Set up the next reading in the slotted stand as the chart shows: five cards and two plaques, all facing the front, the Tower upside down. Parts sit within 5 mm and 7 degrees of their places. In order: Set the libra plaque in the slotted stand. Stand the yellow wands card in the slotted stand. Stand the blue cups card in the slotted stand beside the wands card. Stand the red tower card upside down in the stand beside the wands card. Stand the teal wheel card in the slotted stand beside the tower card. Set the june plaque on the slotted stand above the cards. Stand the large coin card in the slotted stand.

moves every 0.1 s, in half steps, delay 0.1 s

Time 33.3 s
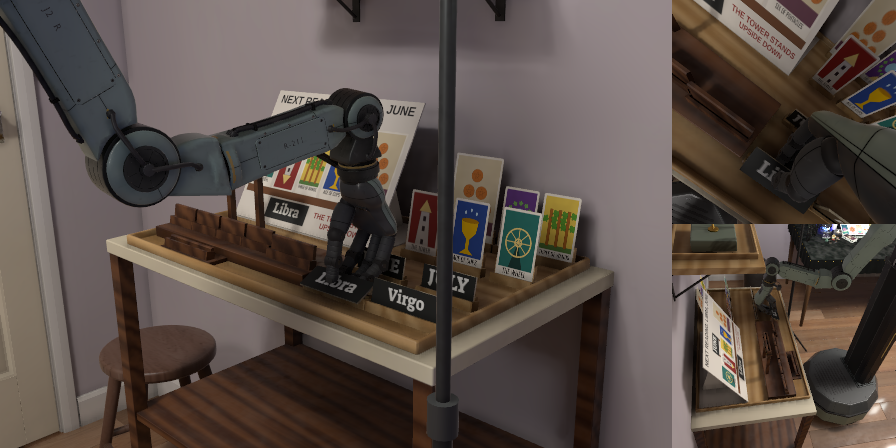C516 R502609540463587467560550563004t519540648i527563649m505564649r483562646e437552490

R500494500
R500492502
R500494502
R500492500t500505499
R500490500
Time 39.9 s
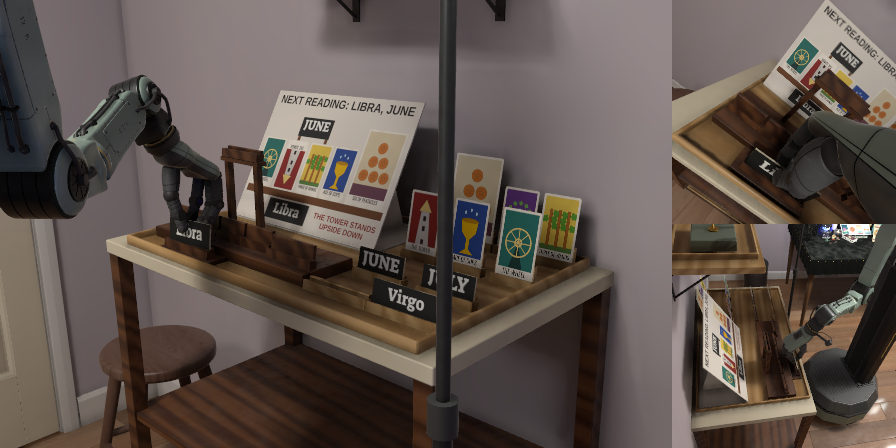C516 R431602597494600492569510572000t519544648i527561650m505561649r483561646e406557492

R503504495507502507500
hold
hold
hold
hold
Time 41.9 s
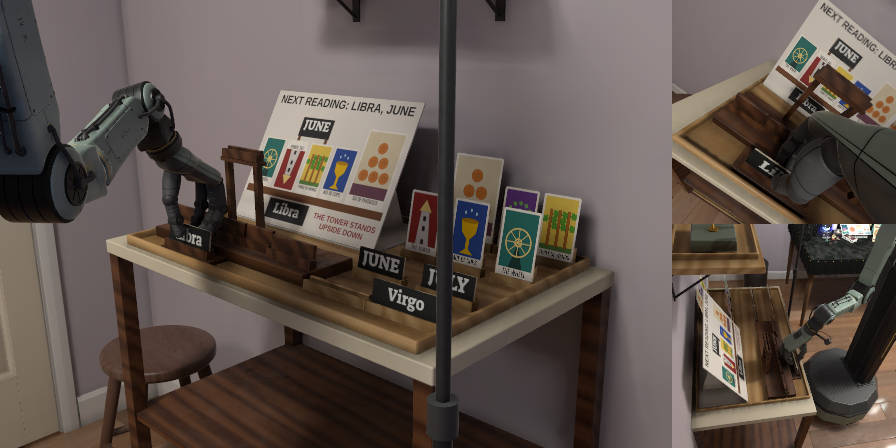C516 R431603596490599496569509571015t519538649i527572650m505571649r483573646e407558490

hold
hold
R502486502
R505468503t500498500i500502500m500503500r500502500
R508448509502500500500t500495500i500506500m500506500r500505500
R513434514504500497500
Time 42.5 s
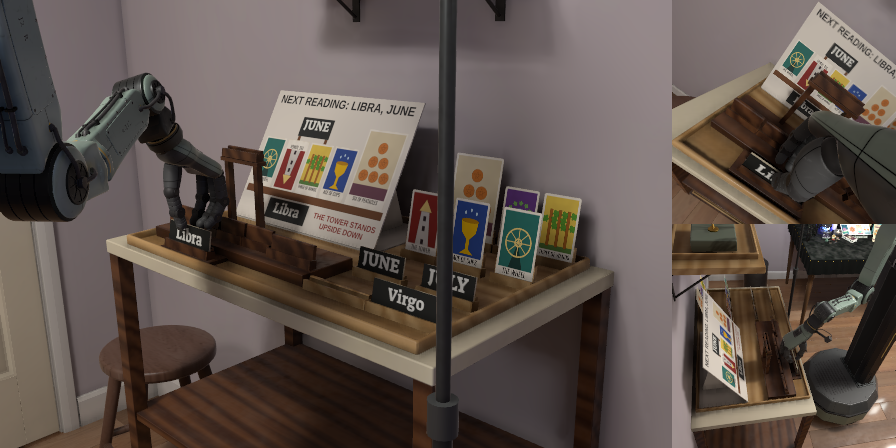C516 R432599597491599496569509571015t519539649i527573650m505573649r483574646e407557490

R520422521505500493500
R525416526507500493500
R527416528509500492500
R529416527508500490500
R529414527506500491500
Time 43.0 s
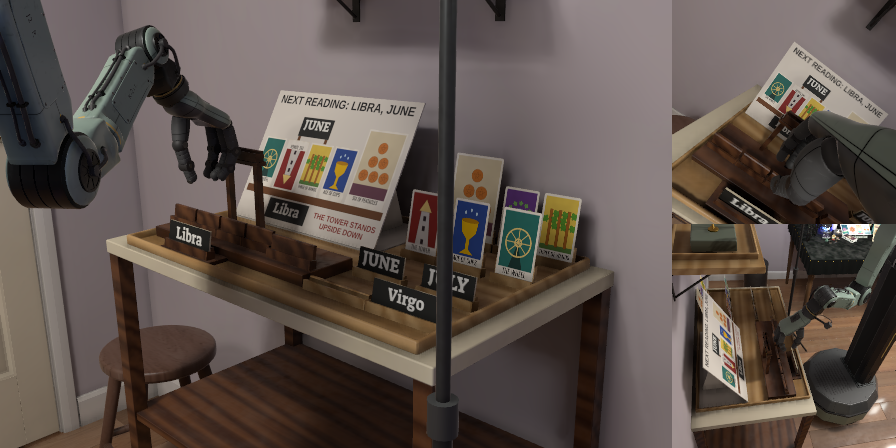C516 R438576603497600504570500572023t519535649i527578650m505577649r483578646e409555498

R527416528507500493500
R527422528507500493500
R525428524505500493500
R518442519503500495500
R513460514504500497500
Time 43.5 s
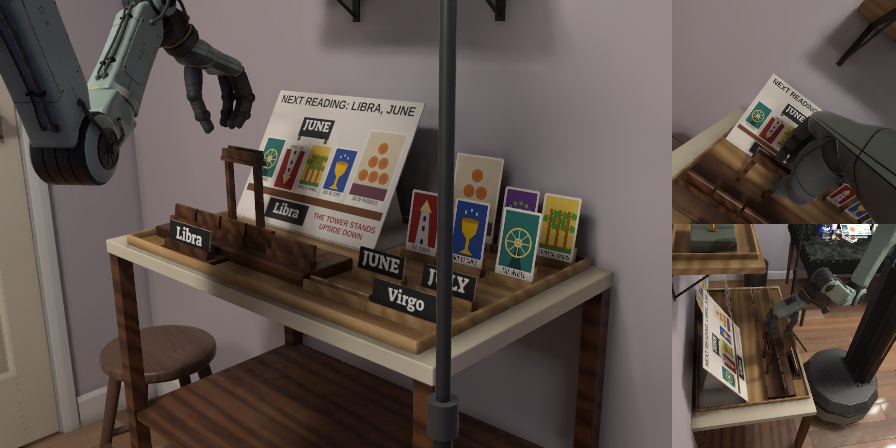C516 R446554611504599509569490571023t519535649i527578650m505577649r483578646e412550511

R507480507
hold
hold
hold
B501500498
B502500491
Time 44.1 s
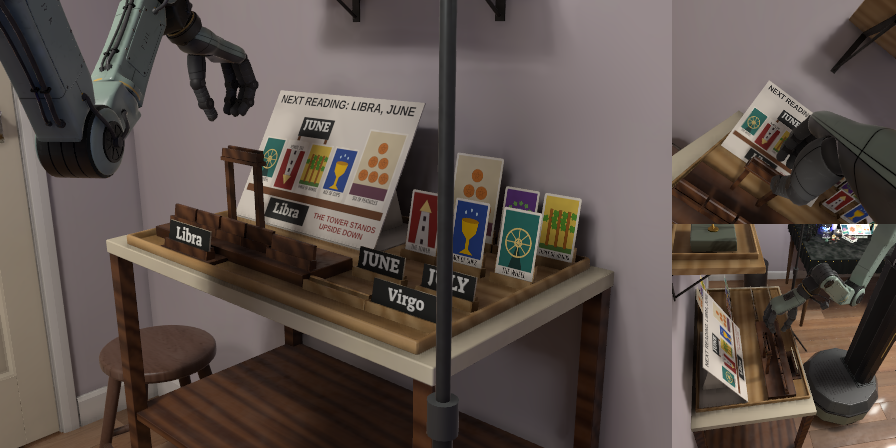C516 R447551612505599510569489571023t519535649i527578650m505577649r483578646e413548514

B504500480
R504500499 B507500470
B509500462
B510500454
R502500500 B511499447
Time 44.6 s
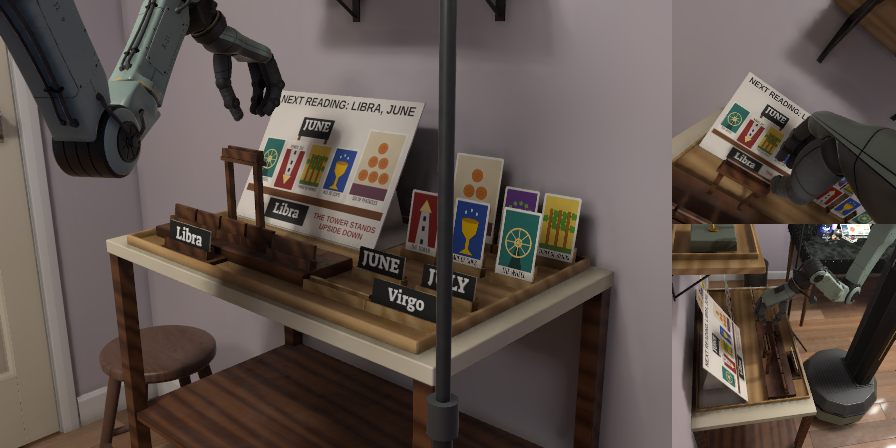C516 R463550609506599510575489565023t519535649i527578650m505577649r483578646e420548514

B513499443
B514499440
R502500500 B514499438
B514499438
B514499440
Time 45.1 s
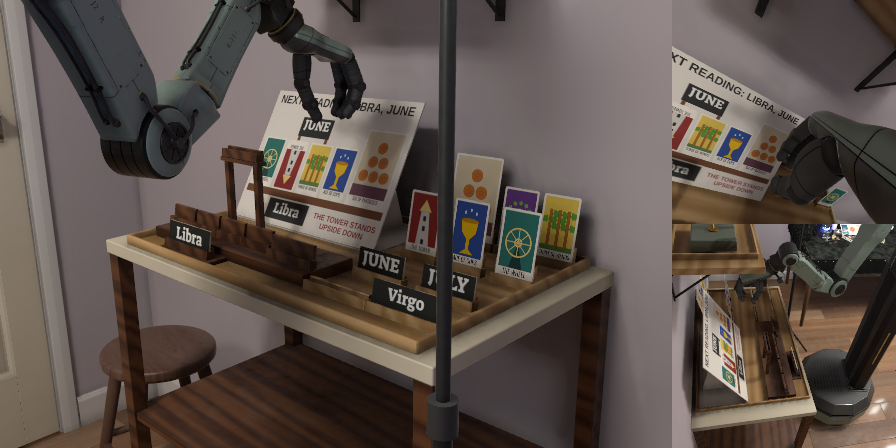C516 R502551594508599508588489546023t519535649i527578650m505577649r483578646e438548511

B513499444
B511499449
B510499455
B509500463
R498500500 B507500472
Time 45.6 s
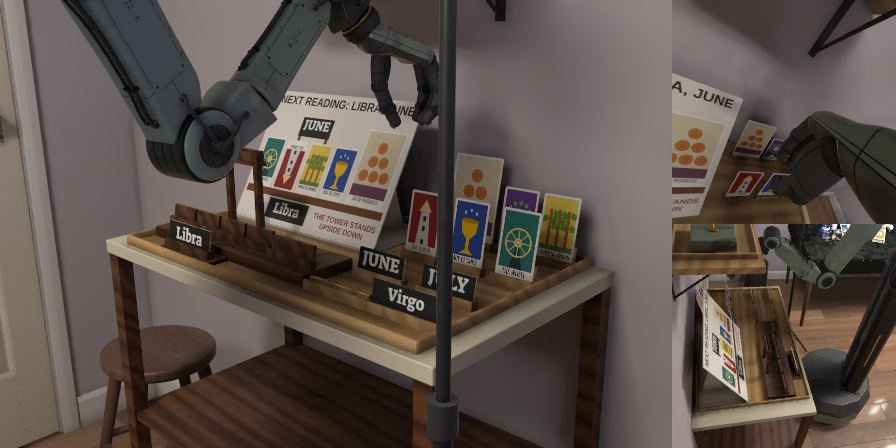C516 R534551572509599507596489527023t519535649i527578650m505577649r483578646e455548505

B504500481
R496500503 B502500490
hold
hold
hold
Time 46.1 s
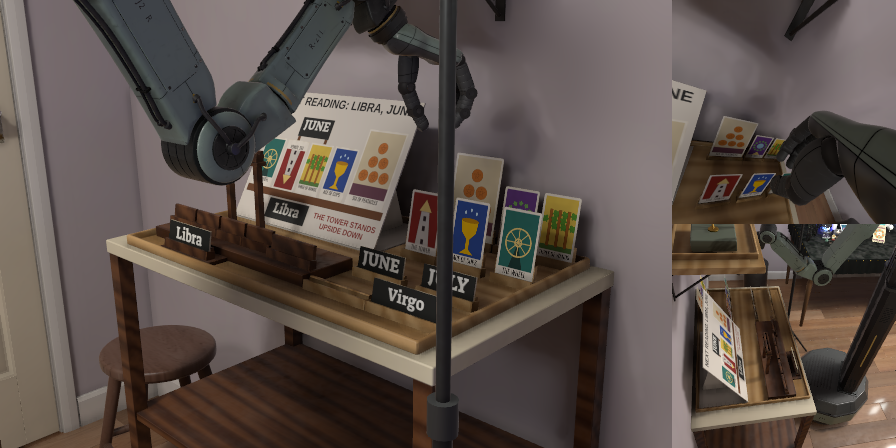C516 R542551565510599506597489521023t519535649i527578650m505577649r483578646e459548502

R500500500
hold
hold
R510506498504496497500
R524514498505492495500
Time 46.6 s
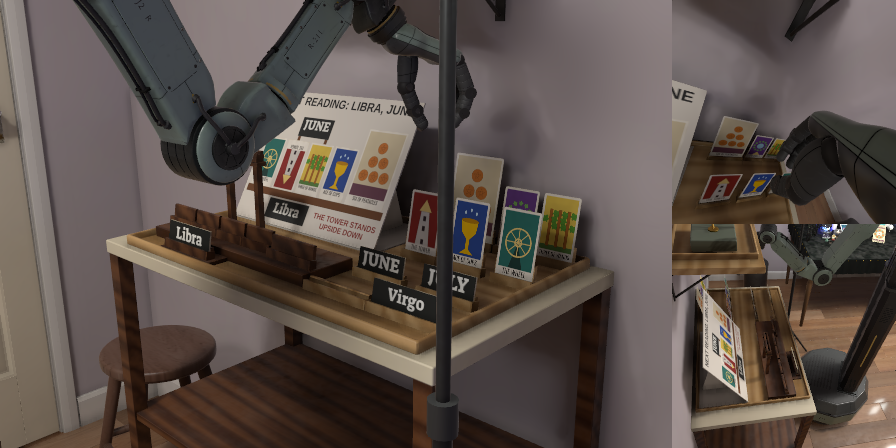C516 R542551565510599506597489521023t519535649i527578650m505577649r483578646e459548502

R538524497509486492500
R550532497512482488500
R562538495516478485500
R570542493518476485500
R576546494519474484500
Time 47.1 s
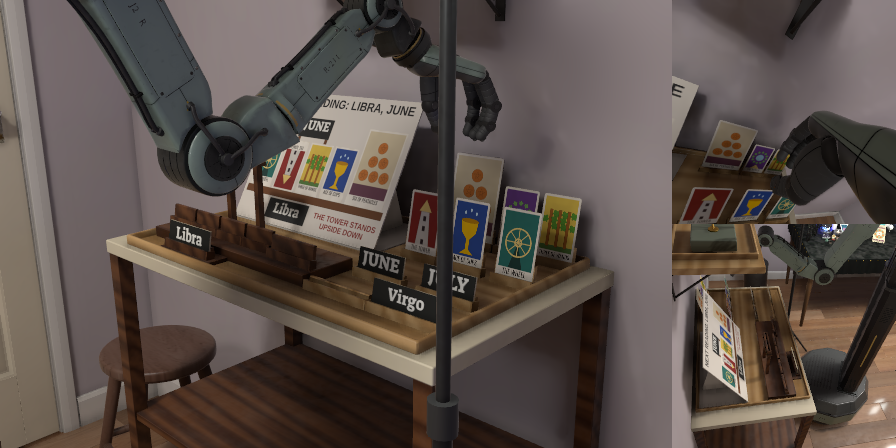C516 R554558565517597517592479534023t519535649i527578650m505577649r483578646e459551495

R578548494519474482500
R578546494517478483500
R574544495518478485500
R568540494516480485500
R562538493514484487500
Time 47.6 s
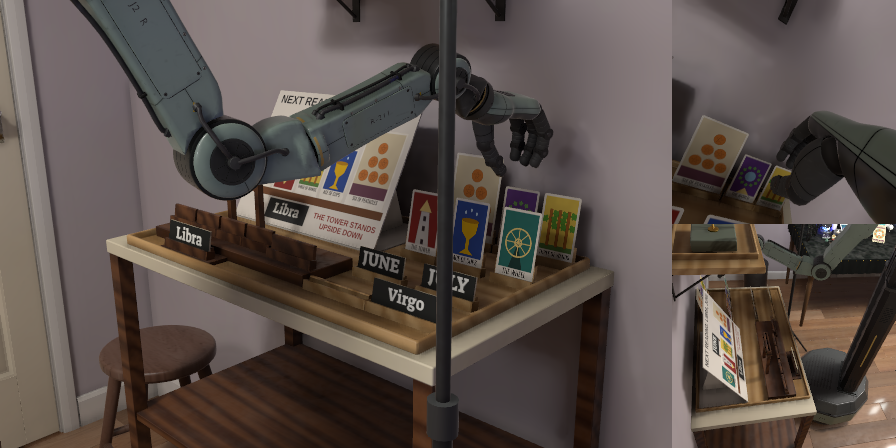C516 R575570565523590537577460549024t519535649i527578650m505577649r483578646e466550489

R558534495512486490500
R556530496510488490500
R550528497510488490500
R546528498508488490500
R540522497507490493500
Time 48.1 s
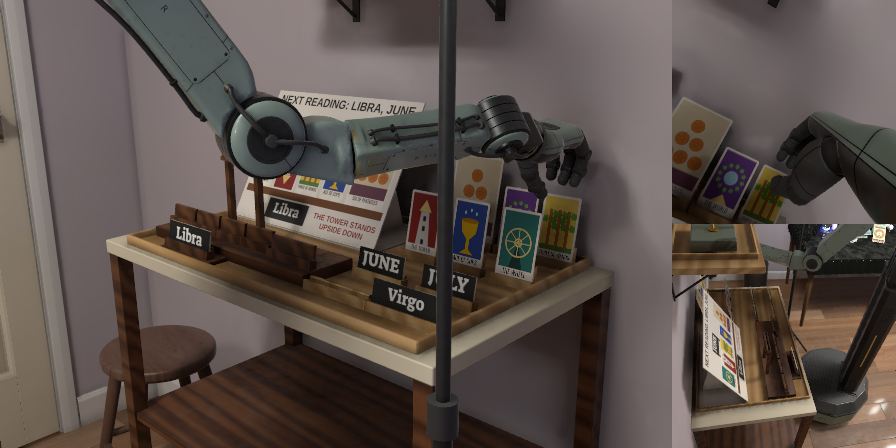C516 R591580564525583550565448555024t519535649i527578650m505577649r483578646e479542488

R530516499505494495500
R516510499
R504502499
hold
hold
